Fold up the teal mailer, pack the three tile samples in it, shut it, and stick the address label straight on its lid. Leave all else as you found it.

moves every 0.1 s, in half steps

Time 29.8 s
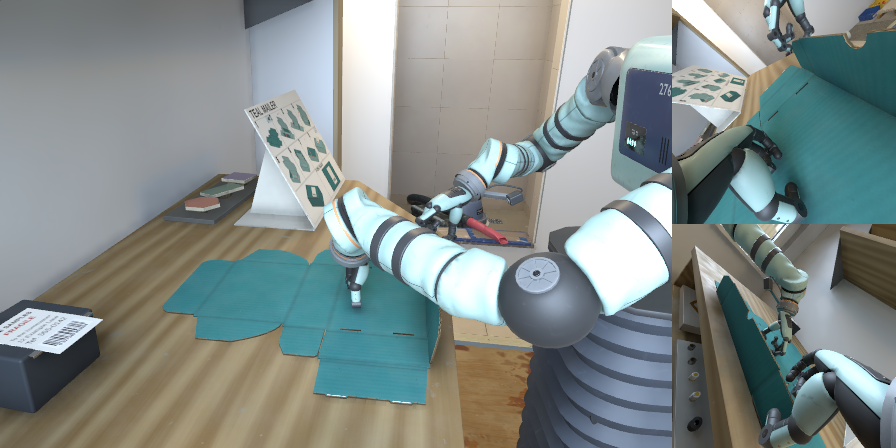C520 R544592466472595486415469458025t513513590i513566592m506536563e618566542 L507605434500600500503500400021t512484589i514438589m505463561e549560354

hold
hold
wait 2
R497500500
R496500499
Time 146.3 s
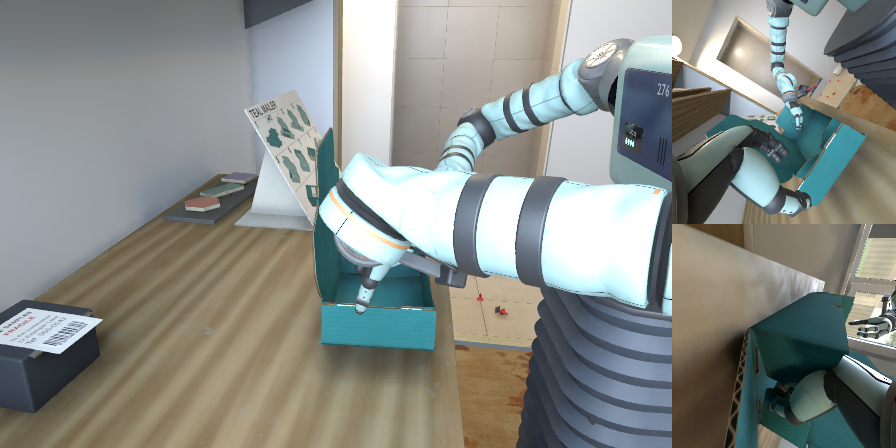C520 R514599452423562515484504401000t513530603i518540604m504540603e579551534 L506568375486593533484531406051t513492604i518429605m503428605e568527303

L494544440519504495500e518572503
L496570459508502496500e513582515
L499584482e509588527
L502588501500500500500e506580532
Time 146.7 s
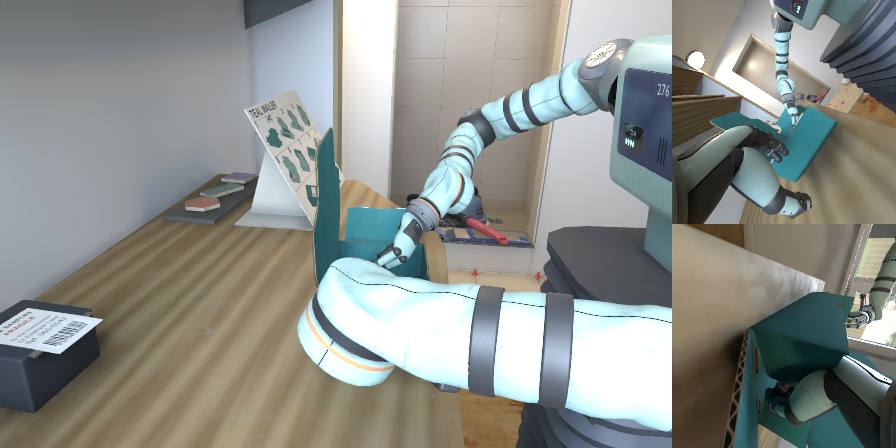C520 R514599452423562515484504401000t513530603i518540604m504540603e579551534 L505581365489590542482540410052t512493604i518428605m503428605e571544305

L506572522
L508544539501500498500
L508512549507500498500
L507490553514502498500
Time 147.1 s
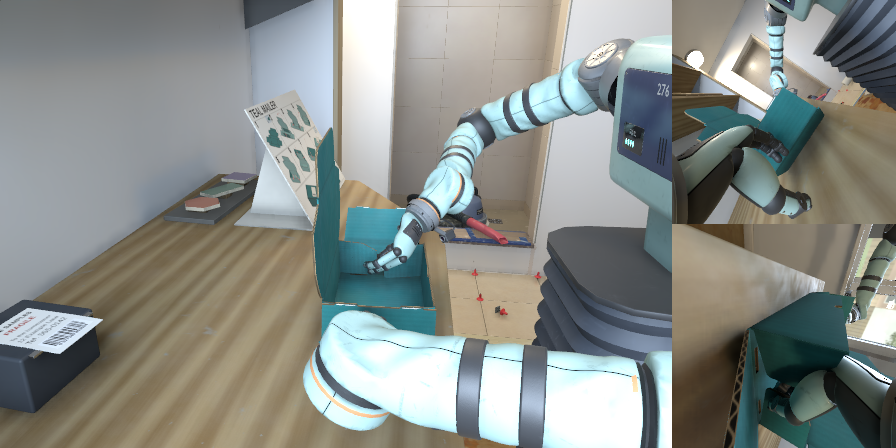C520 R514599452423562515484504401000t513530603i518540604m504540603e579551534 L506592372490589545483543411052t512493604i518428605m503428605e571553310

L507480550524504498500
L505478546531506499500e499546537
Ri498481489 L504484544534506498500e502556547
L506488545534506501500e502554550
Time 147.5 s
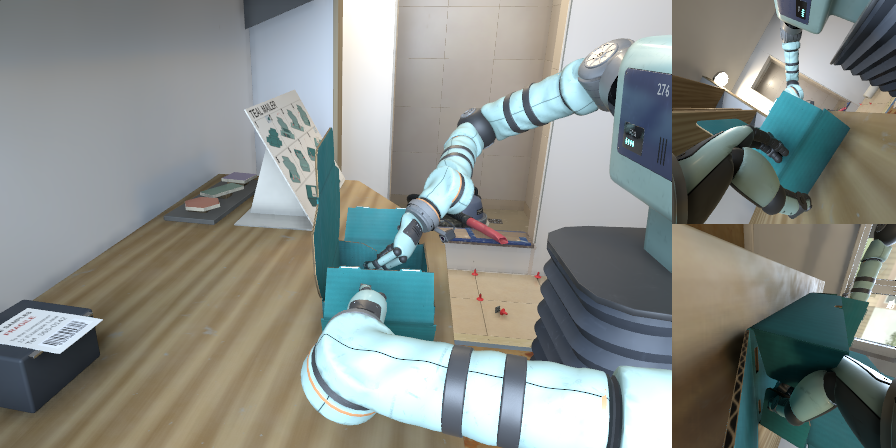C520 R514599452423562515484504401000t513530603i518540604m504540603e579551534 L506588382493579561480559421051t512493604i518429605m503428605e571562318

L505486549527506508500e502548550
L505486552519504512500e503540545
L509486555506500515500e507528530
L510486553491496518500
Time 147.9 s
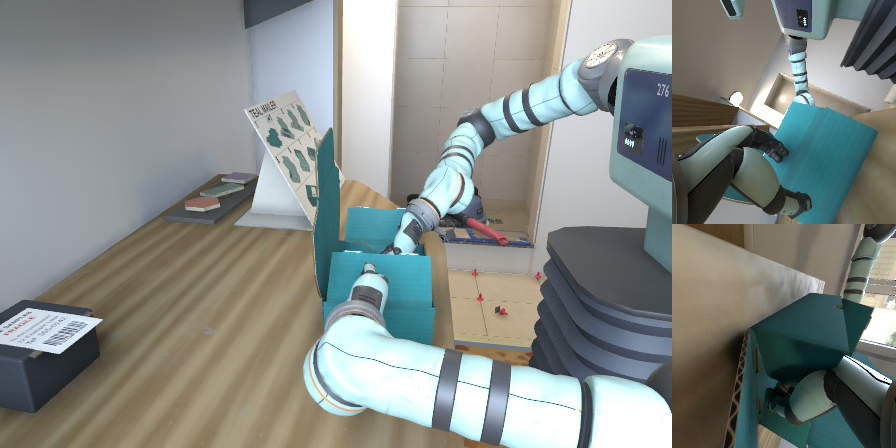C520 R514599452423562515484504401000t513530603i517540604m504540603e579551534 L507585394489567574472569433051t512493604i518429605m503428605e572571326

L509490547479492517500i500498500
L508498539474490518500
L508502529471488518500
L507502520473488515500
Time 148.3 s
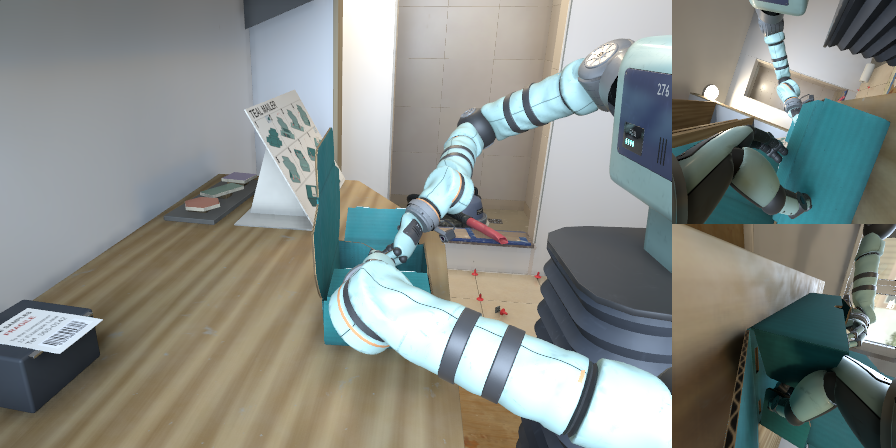C520 R515599452423562515484504401000t513530603i517540604m504540603e579551534 L508585402477575562469554422052t512493604i517427605m503428605e573571325

L504502511484492508500
Li501501500
hold
L502498501499500502500i501502500
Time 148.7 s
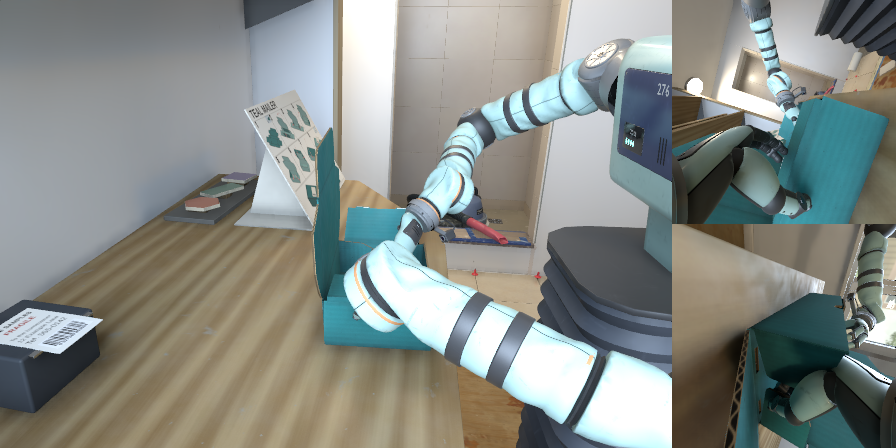C520 R515599452423562515484504401000t513530603i517540604m504540603e579551534 L508586403471580552471545415053t512493604i518427605m503428605e573570324

Li500502501
Li500503501
L503500500t500497500i500504500m500503500
L507502500494496505500t500494500m500505500
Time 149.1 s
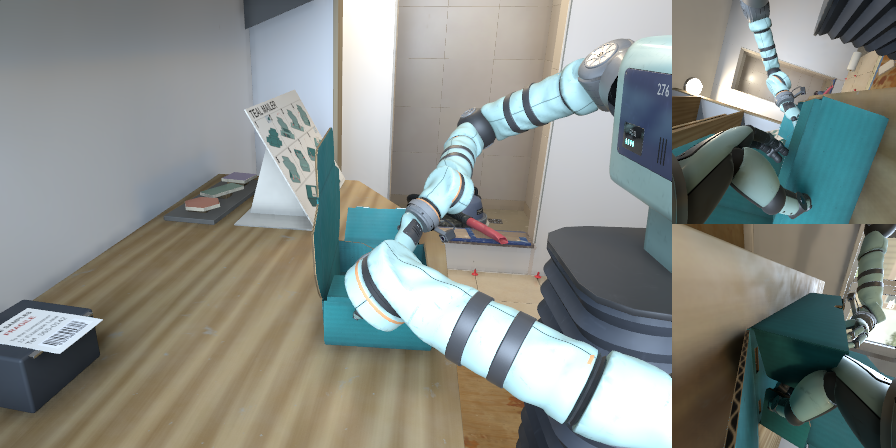C520 R515599453423562515484504401000t513530603i517540604m504540603e579551534 L508586404470580552470544415052t512493604i518428606m503428605e573570324

L512504504488492509500
L515506504484492511500t501500500i500505500m500505500
L515506504484492511500t501501500m500505500
L510506503486492512500i501500500m500505500
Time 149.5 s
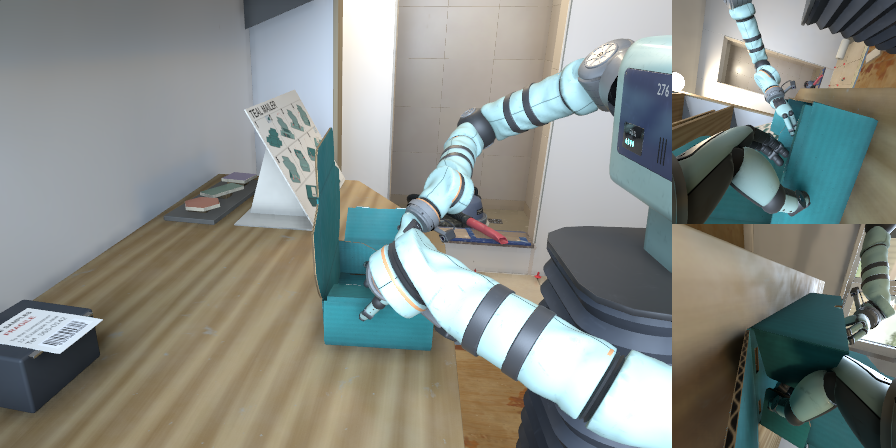C520 R515599452423562515484504401000t513530603i517540604m504540603e579551534 L511588404461582541473533409044t513490604i517432605m503435605e576570322

L504506501487494510500m500504500
L502506501487494510500m500505500
L502506501487492510500i500499500m500504500
L502506501487492510500t500494500i500504500m500501500
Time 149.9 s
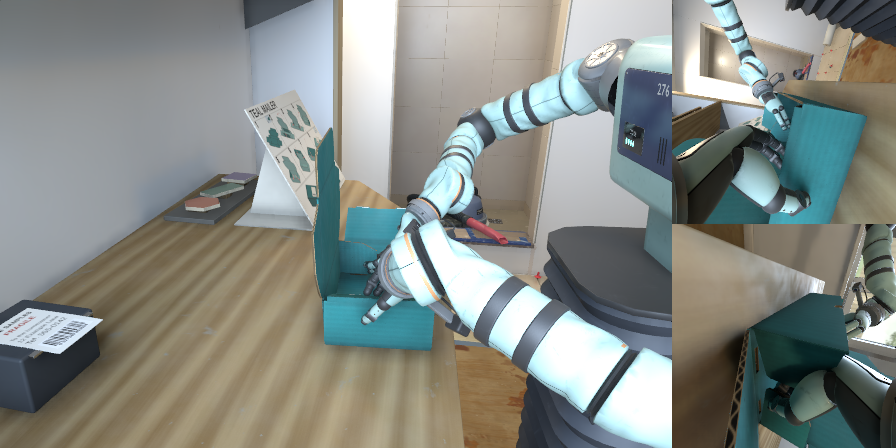C520 R515599453423562515484504401000t513530603i517540604m504540603e579551534 L511589404454583532476523406043t513491604i518430605m503439605e577570321

Rt503524488i498480488 L500506500487492510500t500492500i500505500
L500508500489490511500
L500510500487490513500t500494500i500505500m500503500
L500514500483488515500t501494499i499506499
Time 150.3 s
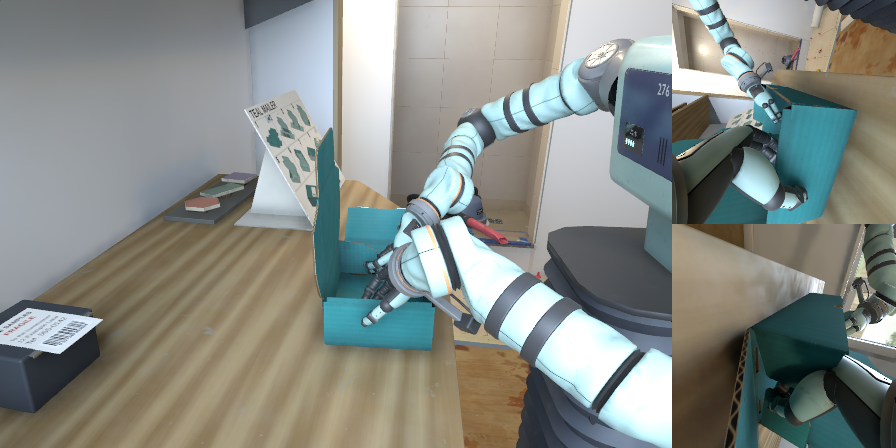C520 R515599453423562515484504401000t513530603i517540604m504540603e579551534 L510591403444580519482511402035t512485605i518433605m503440605e578572321

L500516500482486517500t501493499i499507499m500504499
L500514497488490516500t501492498i500507499m500504499
L501510496494494511500t501491499i500506500m500504499
L501508496498498506500t501492499i500506500m500505500
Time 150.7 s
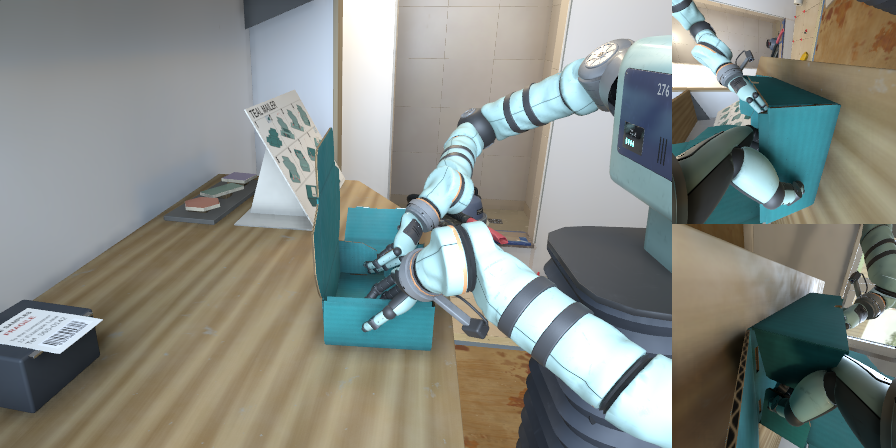C520 R515599453423562515484504401000t513530603i517539604m504540603e579551534 L510595402435575507489500401023t513478603i518440605m503445604e582575323

L499508494t501492499i500506499m500505499
L499508494t501491498i500508499m500507499
L498508493t501490498i500508498m501508498
L497508490t502490497i500508498
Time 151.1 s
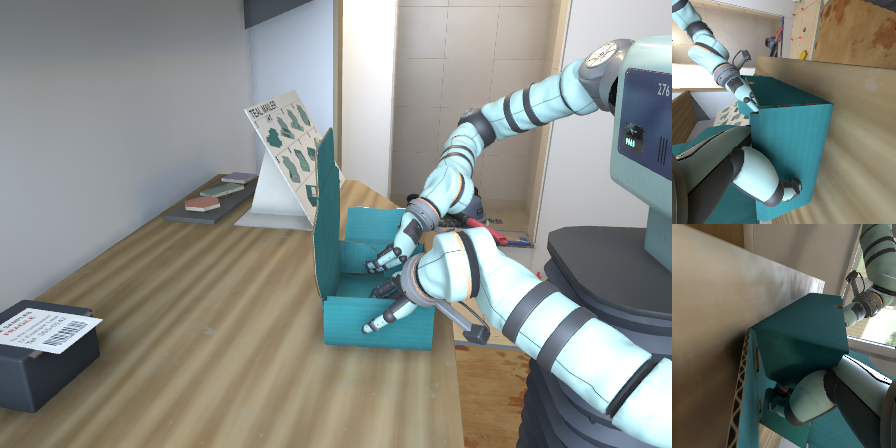C520 R515599453423562515484504401000t513530603i517539604m504540603e579551534 L510596401434574507489500401018t512475603i517443605m503446605e583575323

L496508489t503489497i500508498m501508497
L496506489i500508498
Lt503491498i500509498m500509497
L498504493t503491497
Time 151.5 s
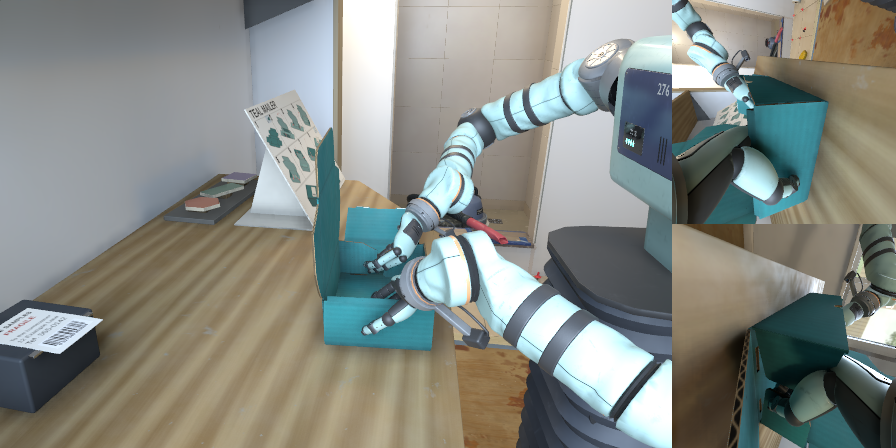C520 R515599453423562515484504401000t513530603i517539604m504540603e579551534 L510596400434574508489500401013t512471602i518444604m504447605e583575322

Lt503490497i499510497m500510496
L496504495t503489496
Lt503489496i499510497m500510496
Lt504488496i500511497
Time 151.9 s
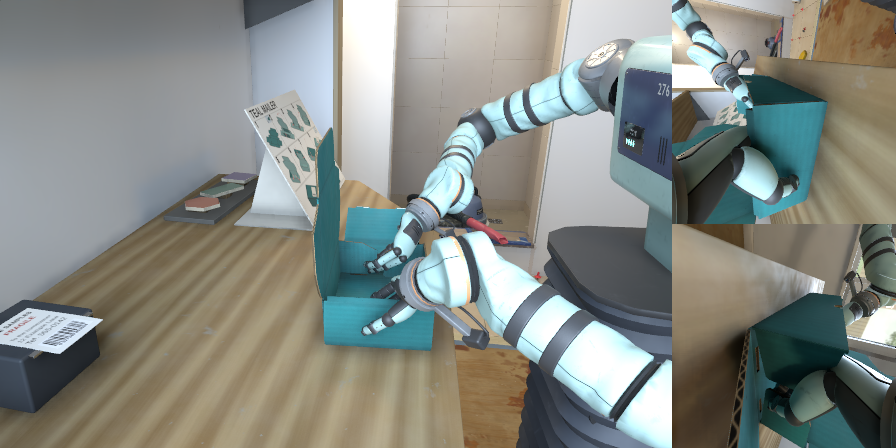C520 R515599453423562515484504401000t513530603i517539604m504540603e579551534 L510597400434574508489500401011t512471602i517445604m503447604e583575322

Lt504487496m501511496
Lt504486495i500512496
Lt504485494m501511495
L498502496
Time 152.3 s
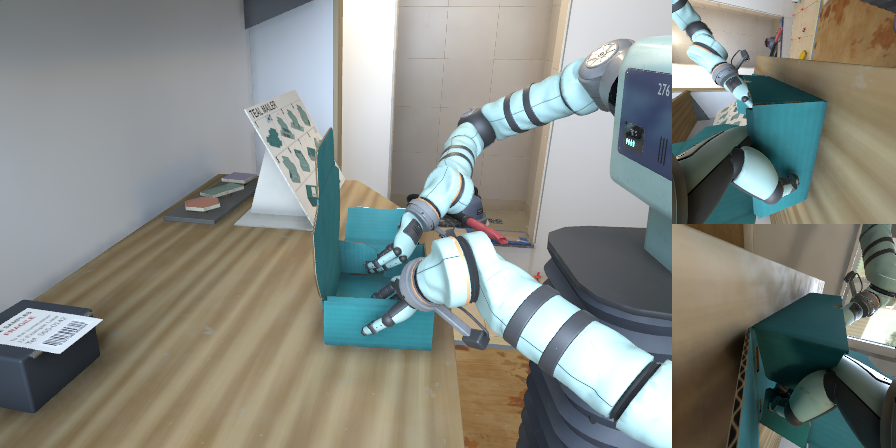C520 R515599453423562515484504401000t513530603i517539604m504540603e579551534 L510597400434574508489500401010t512470602i518446604m504448604e583575322

L498500496t504484493i499513495m500512495
hold
hold
hold
Rt502524489m500496498 L501498498507504500500
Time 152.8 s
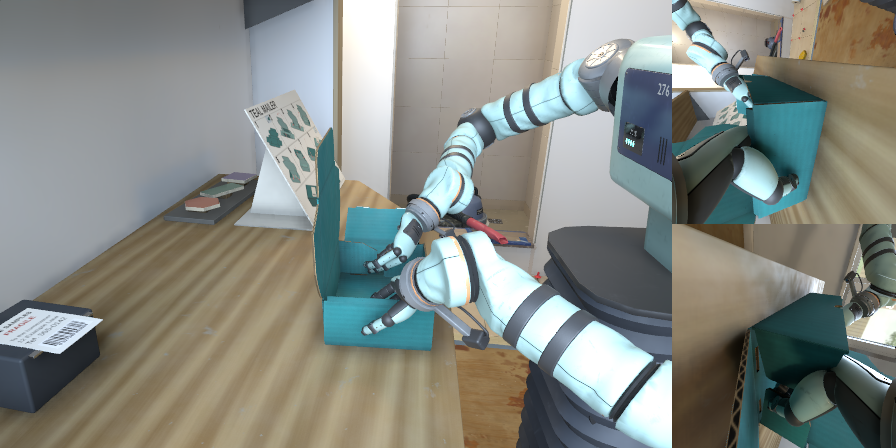C520 R515599453423562515484504401000t513530603i517539604m504540603e579551534 L510597400434575507489500401009t512470602i518447604m504448604e583575322

L503496500514512498500
L503496500517514498500t505479492i499516495m501515494
L504496498517514498500
L504496498517516498500t505480493i500512496m500513494
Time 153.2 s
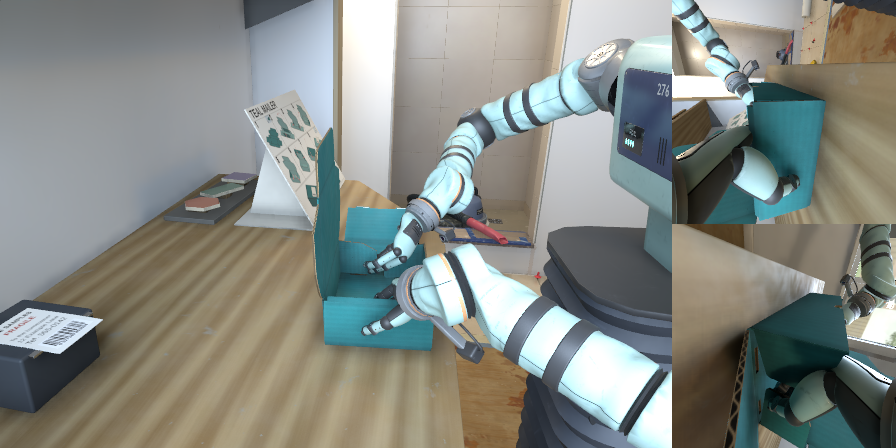C520 R515599452423562515484504401000t513530603i517539604m504540603e579551534 L510596400436574521480511403008t512471603i517450604m506451605e583573319

L502496497517516498500t505477490i500513494m498514492
Lm498513493
L503498500504504501500m501512493
Lm504511494
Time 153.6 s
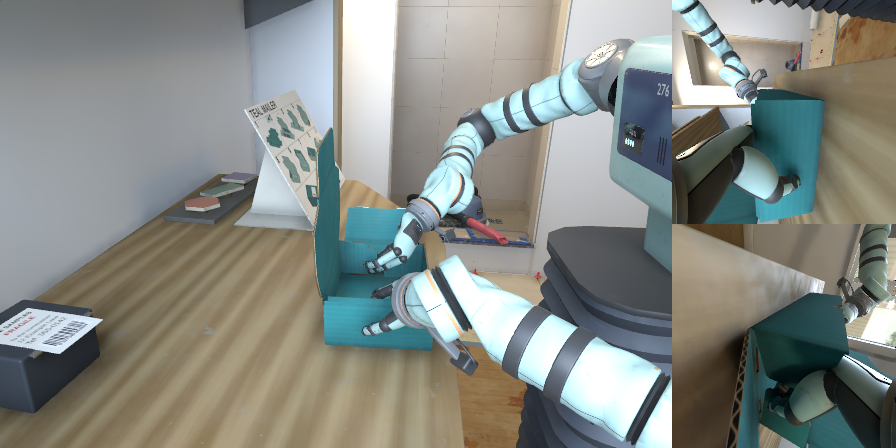C520 R515599453423562515484504401000t513530603i517539604m504540603e579551534 L510596400438573530474517405008t513471603i518450604m501452605e583571317

hold
hold
L500504500494494501500i499512495m500513493
L497508498486488502500
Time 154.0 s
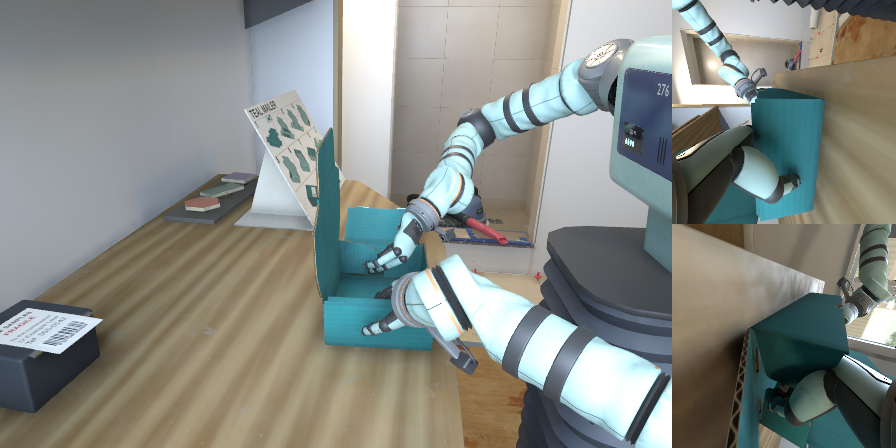C520 R515599453423562515484504401000t513530603i517539604m504540603e579551534 L510596400438573528476515404007t513470603i518450604m505452605e583571318

L498506499485486503500e500510513
L499506502485486503500t504480492
L498504503485486503500t504479491i500513495m499516492
L499504502486488502500
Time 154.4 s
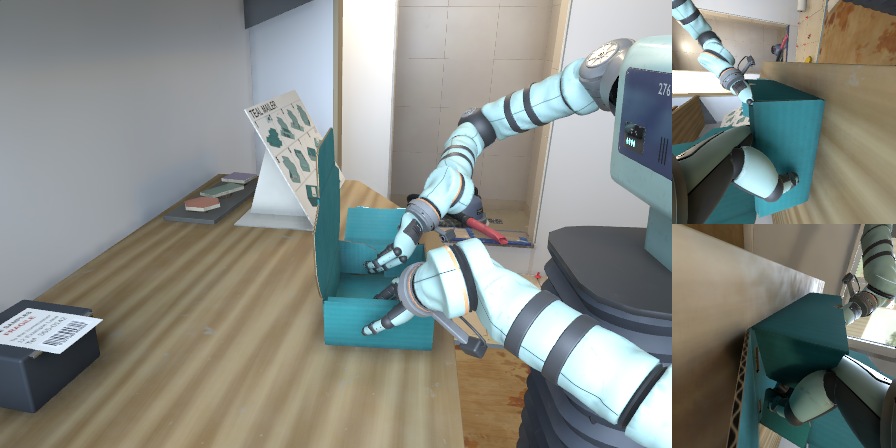C520 R515599453423562515484504401000t513530603i517539604m504540603e579551534 L510596400434574512485503401003t513468603i517452603m505453604e583573320

L497504500492492501500
hold
Lt505477489i498510495
hold
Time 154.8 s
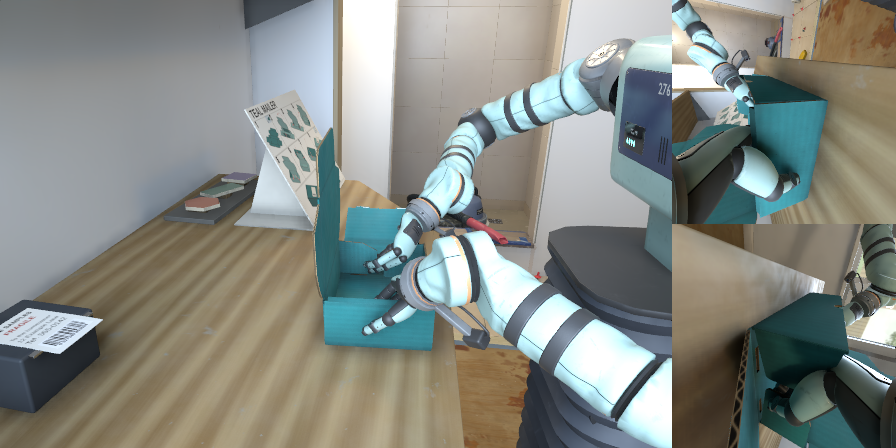C520 R515599453423562515484504401000t513530603i517539604m504540603e579550534 L510596400433574508489500401003t513469603i518453603m506454604e582574321

hold
L497510498497498500500t504479491i500509497m498512494
L498514499497496500500t504484494i500506498m498511495
L498518499497496500500t504487495i500504499m498510495
L497522498496496502500t502488495m498506498
